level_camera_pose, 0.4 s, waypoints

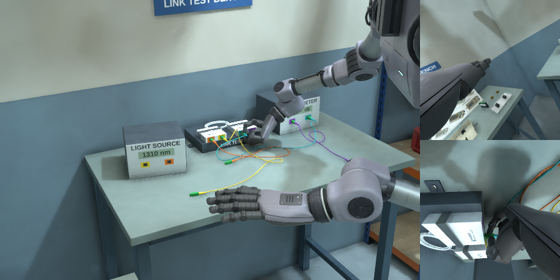R 95 738 1735, -99 9 14, 4 94 -34, 0, tips 12 38 107, 22 56 110, 5 43 65, -12 41 58, -27 38 53. L 68 563 835, -50 85 19, 84 52 -12, 29, tips 56 -104 74, 30 -143 97, 5 -153 102, -20 -145 97, -44 -122 85. Base. Camera 789, -1 40 92, 100 3 0
R524685684401509514504594466000t500500500i500500500m500500500r500500500l500500500 L517641459450585519584552488029t500500500i500500500m500500500r500500500l500500500 B500500500

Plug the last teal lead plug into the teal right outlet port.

R523683686401509515503594467000t507523484i498476480m500501498 Lt499500500
